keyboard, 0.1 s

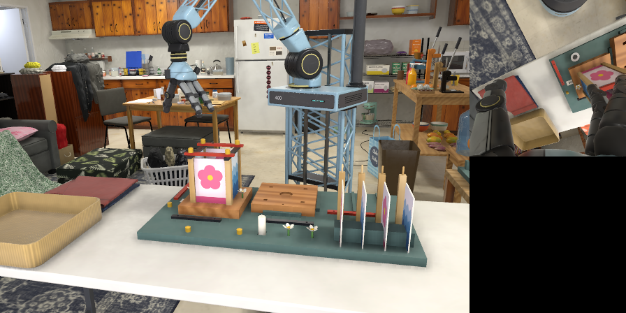R -203 229 1459, 0 100 0, 75 0 -66, 152, tips 0 -93 176, 30 124 158, 0 90 178, -30 124 158. Base. Camera 542, -1 27 96, 100 3 0

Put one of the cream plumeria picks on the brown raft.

> d2 s3 e1 middle 0 -1 0
